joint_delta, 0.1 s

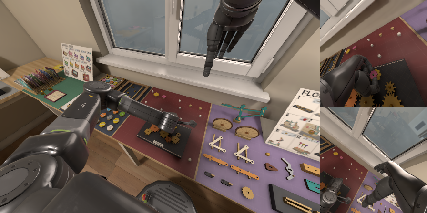R joints 116 9 -65 93 75 -113 78, 436 28 432, 0 0 -100, 100 0 0, 96, tips 15 -12 123, 21 106 124, 4 106 125, -13 107 122, -28 104 102. L joints 81 36 -104 119 32 -84 109, 443 114 25, 1 -5 -100, -97 -25 0, 13, tips 17 -27 106, 17 -66 108, 6 -44 68, -10 -41 60, -22 -41 54. Torso joints 250. Camera 107 34 576, 61 29 -74, 40 -92 -3

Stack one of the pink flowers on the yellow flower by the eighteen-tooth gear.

L494500497496492506499496t500497499i501503499m500500500r500500499l500500500
